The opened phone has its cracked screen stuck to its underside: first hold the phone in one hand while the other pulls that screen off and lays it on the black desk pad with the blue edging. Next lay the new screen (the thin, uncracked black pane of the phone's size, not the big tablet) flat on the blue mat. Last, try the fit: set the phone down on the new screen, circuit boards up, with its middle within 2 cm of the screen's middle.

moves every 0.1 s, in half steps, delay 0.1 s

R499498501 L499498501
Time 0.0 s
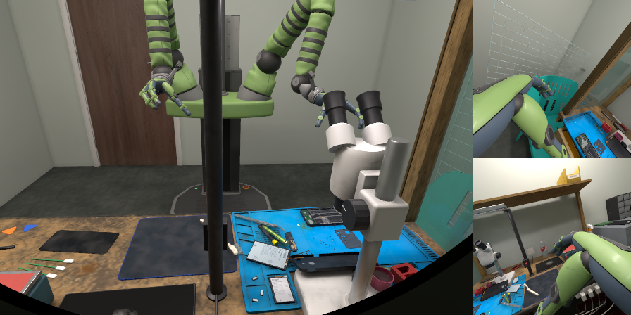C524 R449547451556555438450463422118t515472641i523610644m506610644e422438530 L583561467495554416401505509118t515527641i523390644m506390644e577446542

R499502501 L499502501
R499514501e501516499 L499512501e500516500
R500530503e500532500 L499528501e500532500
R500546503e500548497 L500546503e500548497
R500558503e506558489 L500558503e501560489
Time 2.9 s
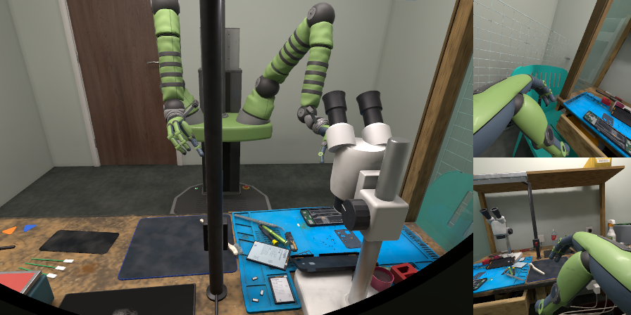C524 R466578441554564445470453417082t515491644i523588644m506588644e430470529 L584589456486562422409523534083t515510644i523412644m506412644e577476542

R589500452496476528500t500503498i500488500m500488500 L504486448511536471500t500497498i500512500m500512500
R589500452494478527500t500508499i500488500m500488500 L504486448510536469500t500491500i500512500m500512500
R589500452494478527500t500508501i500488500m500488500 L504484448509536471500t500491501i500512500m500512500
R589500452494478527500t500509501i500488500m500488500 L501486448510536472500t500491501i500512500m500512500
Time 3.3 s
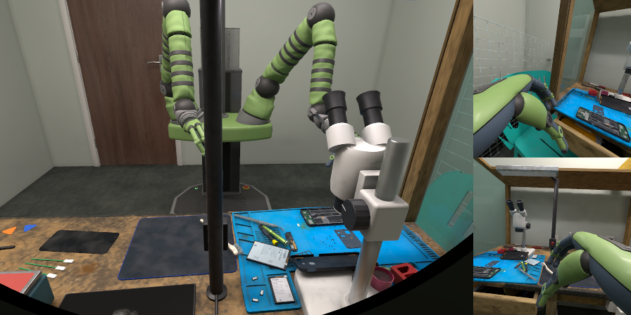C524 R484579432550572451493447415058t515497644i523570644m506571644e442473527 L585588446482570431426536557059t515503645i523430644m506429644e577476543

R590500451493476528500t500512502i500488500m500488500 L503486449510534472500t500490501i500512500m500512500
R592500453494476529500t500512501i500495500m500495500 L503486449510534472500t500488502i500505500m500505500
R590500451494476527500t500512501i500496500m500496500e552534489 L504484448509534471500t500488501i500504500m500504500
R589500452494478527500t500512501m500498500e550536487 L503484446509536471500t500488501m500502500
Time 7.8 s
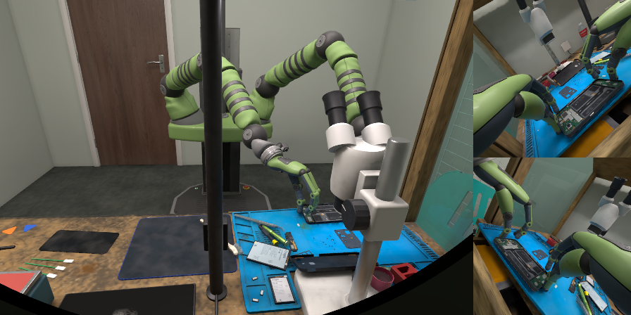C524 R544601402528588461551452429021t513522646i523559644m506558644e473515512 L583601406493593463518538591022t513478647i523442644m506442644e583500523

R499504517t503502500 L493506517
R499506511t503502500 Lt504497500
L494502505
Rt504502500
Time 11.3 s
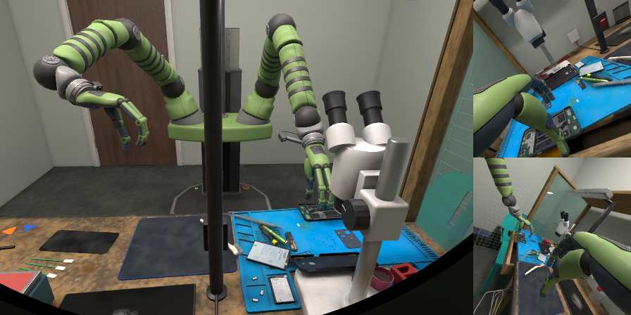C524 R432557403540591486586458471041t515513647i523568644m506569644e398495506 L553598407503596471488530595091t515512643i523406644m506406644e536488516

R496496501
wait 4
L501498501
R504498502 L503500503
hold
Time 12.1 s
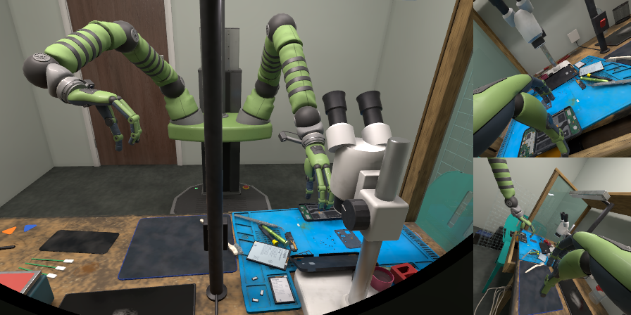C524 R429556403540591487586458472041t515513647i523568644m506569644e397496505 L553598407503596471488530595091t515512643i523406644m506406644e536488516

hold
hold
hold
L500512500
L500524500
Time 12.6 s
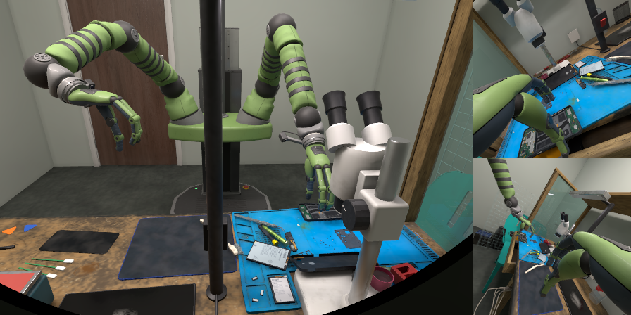C524 R430556403540591487586458472041t515513647i523568644m506569644e397496505 L553599407503596471488530595091t515512643i523406644m506406644e536488516

L501536501
L500538503
L500538503
L501536501501500499500
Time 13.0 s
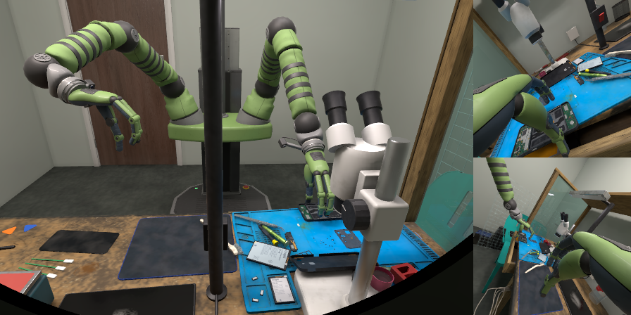C524 R430556403540591487586458472041t515513647i523568644m506569644e397496505 L553604407503596471488529595091t515512643i523406644m506406644e535491514

L501524501
L501512501
hold
hold
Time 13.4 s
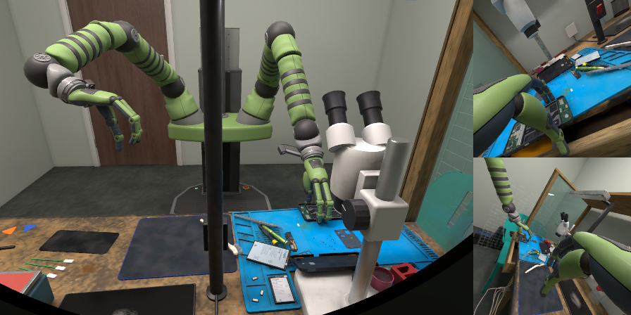C524 R430556403540591487586458472041t515513647i523568644m506569644e397496505 L553609407504596471489529595091t515512643i523406644m506406644e535494512

hold
Lt500494501i500505500m500505500
hold
Lt500499500i500505500
Li500499500m500505500
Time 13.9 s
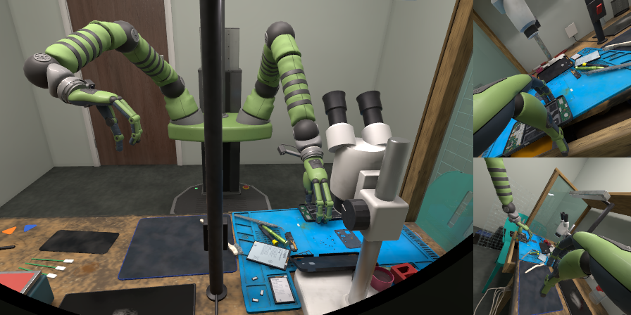C524 R430556403540591487586458472041t515513647i523568644m506569644e397496505 L553609407504596471489529595086t516509643i523408644m506407644e534494512

hold
Lm500505500
hold
Lt500490503i500506500m500503500
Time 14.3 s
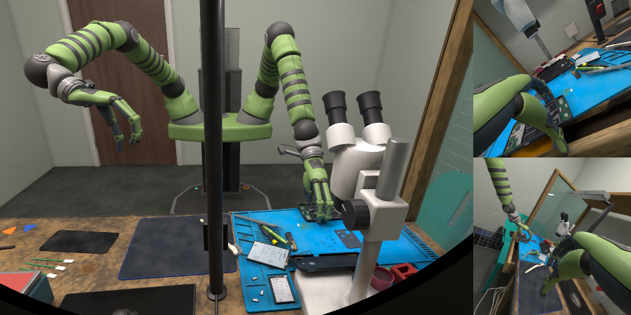C524 R430556403540591487586458472041t515513647i523568644m506569644e397496505 L553609407504596471489529595088t515511643i523407644m506408644e534494512

Lt500480505i499513499m500507499
Lt500473505i499518498m500510498
Li499518498m500512498
Li499519498
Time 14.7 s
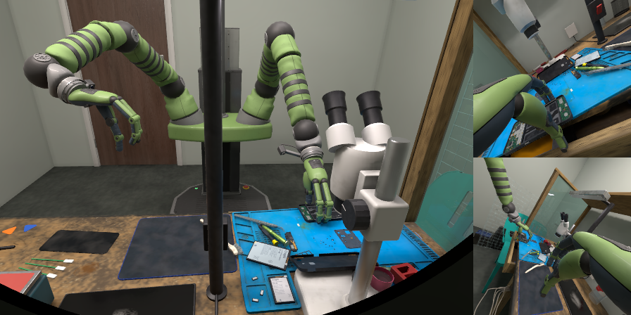C524 R430556403540591487586458472041t515513647i523568644m506569644e397496505 L553609407504596471489529595080t515503646i523409644m506408644e534494512

hold
Lt501479504
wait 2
L501488501
L500476503
L499464501
L497458503
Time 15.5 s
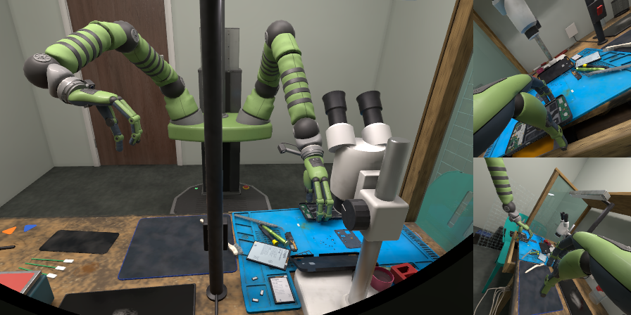C524 R430556403540591487586458472041t515513647i523568644m506569644e397496505 L553606407504596472489529595080t515503646i523409644m506408644e535492513

L493450504
L490446507
L487446506
L490452507t501481503
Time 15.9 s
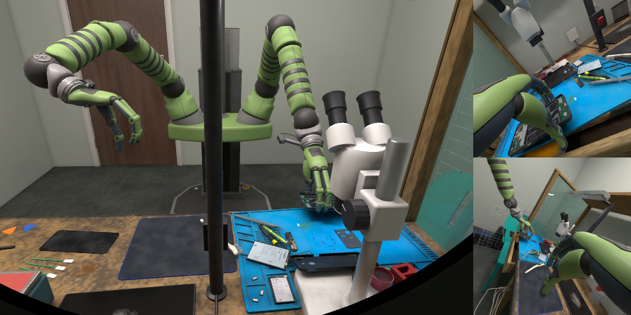C524 R430556403540591487586458472041t515513647i523568644m506569644e397496505 L551598408504596471489529595080t515503646i523409644m506409644e535487517

L493468504
hold
hold
L501496501
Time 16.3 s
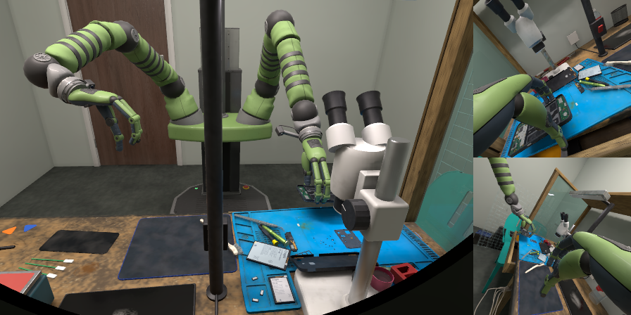C524 R430556403540591487586458472041t515513647i523568644m506569644e397496505 L550594408504596471489529595080t515503646i523409644m506409644e534485519

hold
hold
hold
R507498499 L483480505t501482503m499511499
R513500496 L466458507
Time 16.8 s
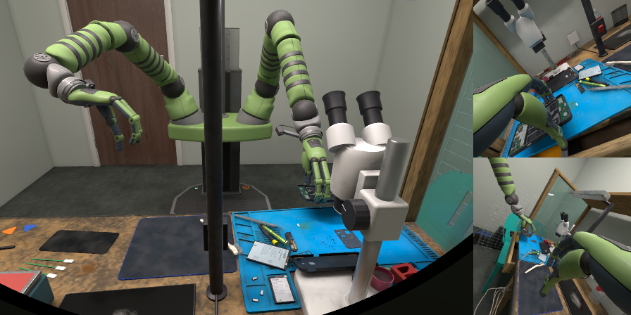C524 R430556403540591487586458472041t515513647i523568644m506569644e397496505 L550594408504596472488529595080t515504646i523409644m506409644e534484519

R516502494 L441432510499500501500
R516502494 L427416512500500503500
R517504492 L416418508502502514500
R517504492 L413428502503506524500
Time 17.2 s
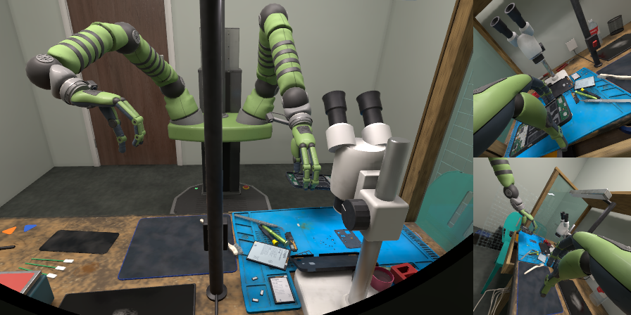C524 R432557401540591487586458472041t515513647i523568644m506569644e398497504 L540583410502596471488529595080t515504646i523409644m506409644e529479524

R519504491 L424452496502508536500
R519502491 L433470491502510541500
R519502491 L440480490502510544500
R517504492 L443482487502510544500
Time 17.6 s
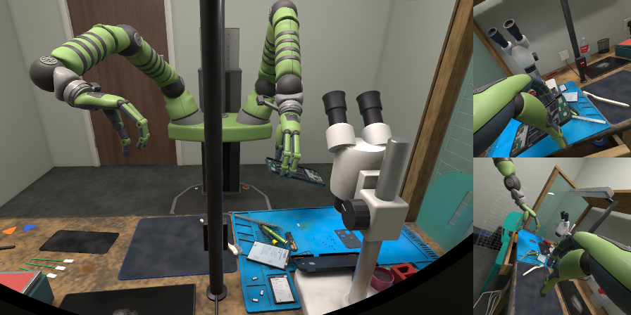C524 R435558399540591487586458472041t515513647i523568644m506569644e400499503 L526575409482595474487524596080t515504646i523409644m506409644e538476528

R517504492 L443482487503510545500
R517504492 L444482486502512547500
R519502494 L444484486502512547500t501483503i499518499
R519502494 L445486487502510547500
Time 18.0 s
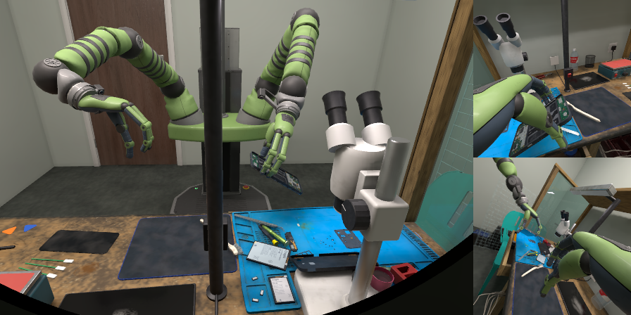C524 R438559397540591487586458472041t515513647i523568644m506569644e401501501 L514573407456587478488518597080t515504646i523409644m506409644e558482525

R519502494 L443488487502510547500
R517504492 L443488487502510547500
R516504494 L443488484502510547500
R514502495 L441488485502510547500
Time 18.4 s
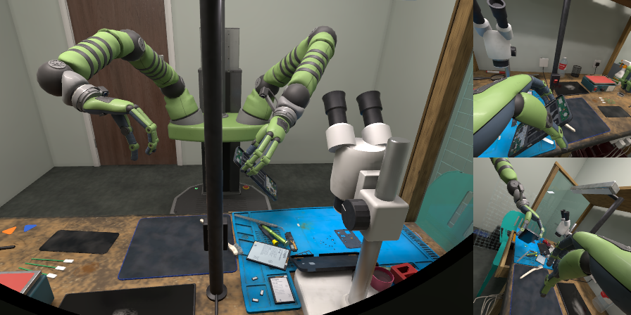C524 R442560396540591487586458472041t515513647i523568644m506569644e403503499 L501570404431570483490513599080t515505645i523410644m506410644e578502519

R514502498 L441490485503510545500
R514502498 L440492487503510545500
R511504498 L440492487503510545500
R511502498 L440492487502510547500
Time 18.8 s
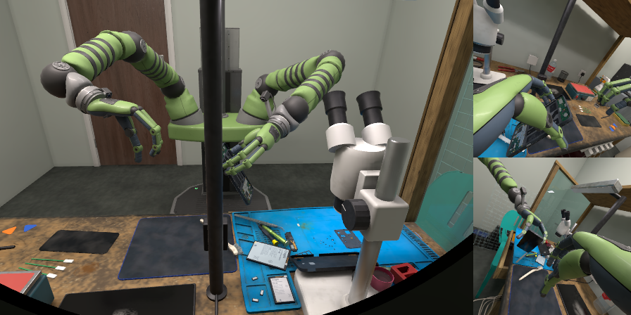C524 R444560395540591487586458472041t515513647i523568644m506569644e404504499 L491568402415552489492509599080t515505645i523410644m506410644e584517514

R510502499 L440492487500510545500
R511500501 L438494485502510544500
R511502501 L433498485502510544500
R513502499 L429506483502508541500
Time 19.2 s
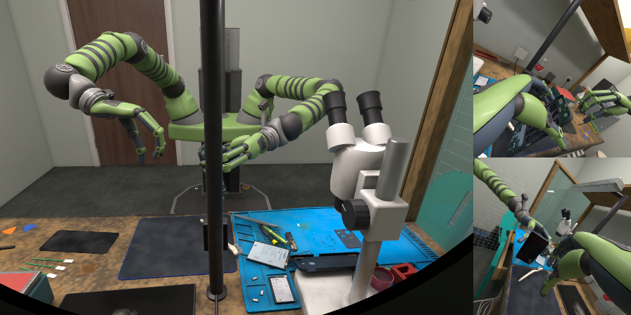C524 R446561394540591487586458472041t515513647i523568644m506569644e406505498 L478565400403525496497505600080t515505645i523410644m506410644e583547507

R513502499 L427520482502506533500
R513502499 L430532482502504523500m500509499
R511502501 L433540482
R511502501 L437546484
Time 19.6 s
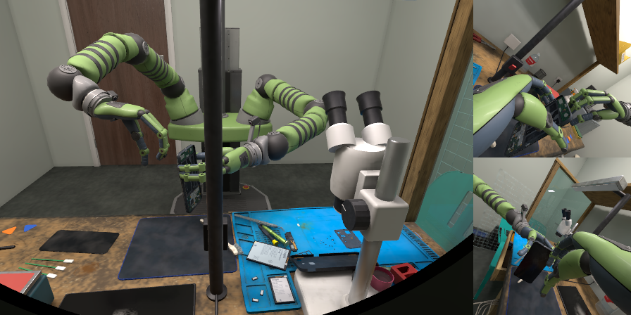C524 R448562394540591487586458472041t515513647i523568644m506569644e407506498 L466570396400510500500503600080t515505646i523410644m506410645e571564503

R511502501 L444544486
R510502499 L454538488
L472524493
hold
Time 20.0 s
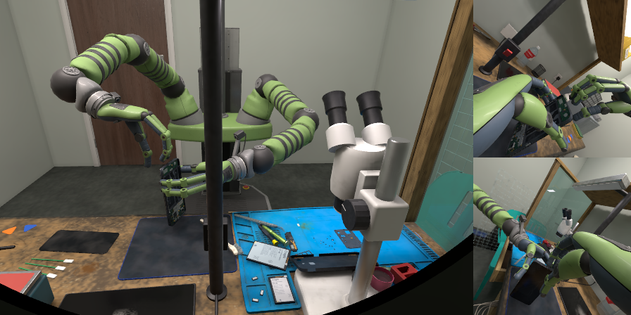C524 R450563393540591487586458472041t515513647i523568644m506569644e407506497 L458576394400509500500504600080t515505646i523410644m506410645e564569501

hold
hold
hold
Lt500483503
L499496501
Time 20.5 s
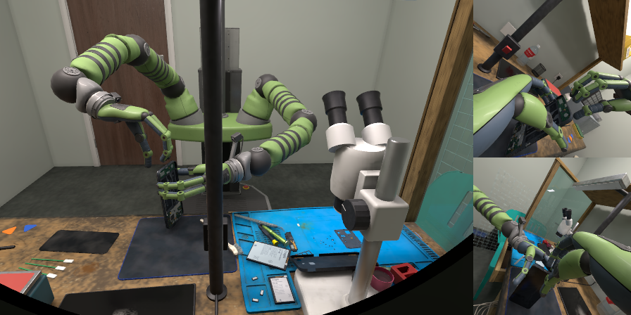C524 R450563393540591487586458472041t515513647i523568644m506569644e408507497 L457577394400509499500504600080t515505646i523410644m506410645e562570501

R498498504
hold
L501496501
hold
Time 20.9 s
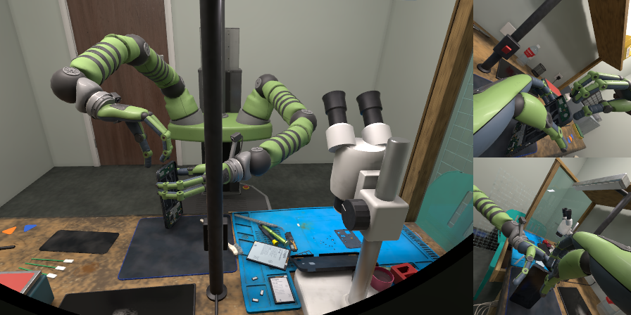C524 R450563393540591487586458472041t515513647i523568644m506569644e407506497 L456577394400509499500504600080t514505645i523410644m506410645e561570501

hold
R503508503 L501502501500500503500
R503516503499502499500 L503508500501500504500
R503524503499502496500 L504512499503500506500
R501522501499504496500 L504510499503500506500
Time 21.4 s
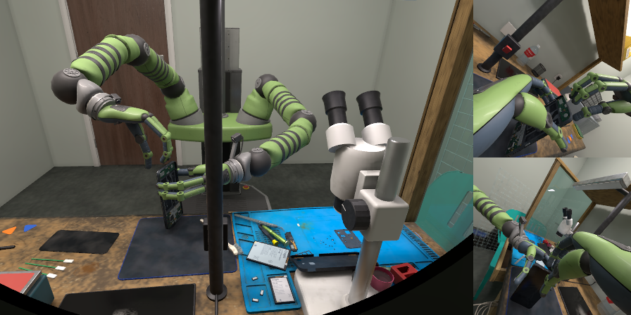C524 R450564393540590487586457472041t515513647i523568644m506569644e408507497 L457578394400508499500503600080t514505645i523410644m506410645e561571501

R501516501 L503506500
hold
L501500501501500501500
hold
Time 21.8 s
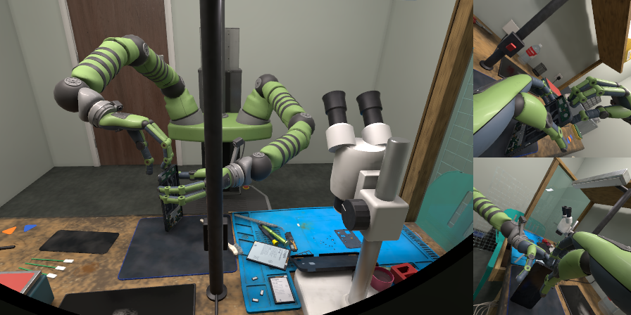C524 R450567393542590486585456470041t515513647i523568644m506569644e407507497 L457579393400506500500502600080t514505645i523410644m506410645e560573501

hold
R501500501 L500498503
R501506501 Lt502482503i498517499
R500512503
R500516503
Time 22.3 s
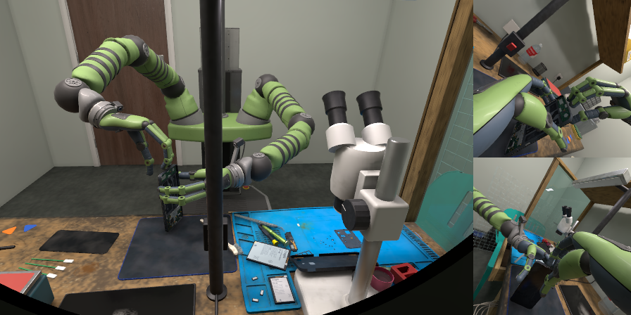C524 R450568393542590486585456470041t515513647i523568644m506569644e407507497 L457579393400505500500502600080t515505645i523410644m506410645e560573501

R500520503
R500526503m500499500e493518493
hold
hold
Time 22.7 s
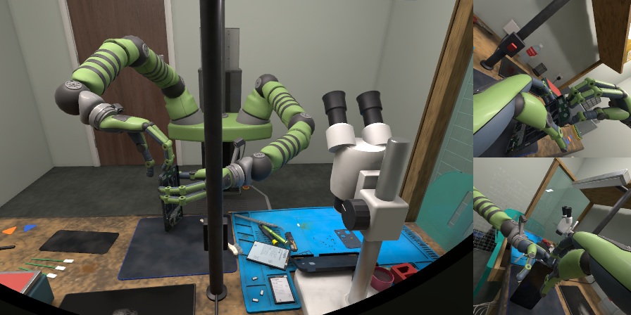C524 R451569393543589485584454471042t515513647i523570644m506570643e406508497 L457579393400505499499502600080t514505645i522410644m506410645e560574501

Rm500497501
R500524503i500497501m500496501
hold
Rm500495500 Lt501487502i499513499m500506499
Ri499496500 Lt500496501i500504500m500502500
Rm500495500 Lt500501502i500499500m500499500
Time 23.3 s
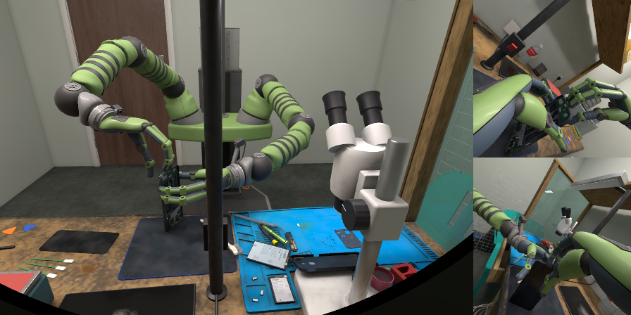C524 R450569393544588484583453471042t515513647i524570644m506571644e405508497 L457579393400505499500502600082t514506645i523410644m506409645e560574501

Rm499494500 L499494501500504500500i500499500e489504497
L501488499501508501500t500498502
Ri499496499 L503484497501512504500t500501500
Ri499495499m500493500 L504482496501514504500t500499498
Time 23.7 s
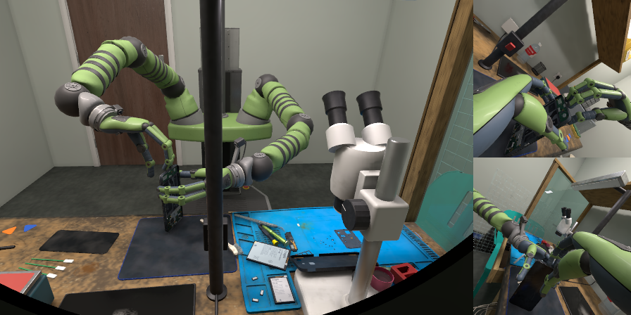C524 R451569393544588484583453471042t515513647i523570644m506570644e405508497 L458578393400504503503501600082t514505647i523408644m506408645e558574501

L504484496501514504500
Rm500493500 L504484496501512504500
hold
L501490499501504501500t501496500
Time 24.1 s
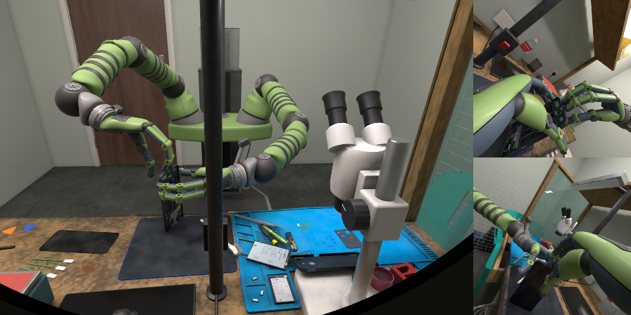C524 R451569393544588484583453471041t515513647i523569644m506569644e405508497 L458576393401502511511501599085t513508644i523408644m506408645e553573500

Ri500495499 Lt502495501
Lt502494501i500501500
L503496500
Lt502493502
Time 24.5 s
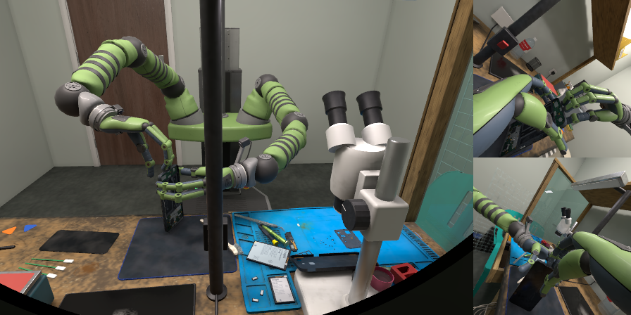C524 R451569393544588484583453471040t515513647i523568643m506568643e405508497 L458576393401501512512500599085t513507644i523408644m506408645e553572499

L500496500500496500500t503493502
Ri500496500 L499496501500492500500t503493502
L499496501t503492502i500502500
Rm501495501
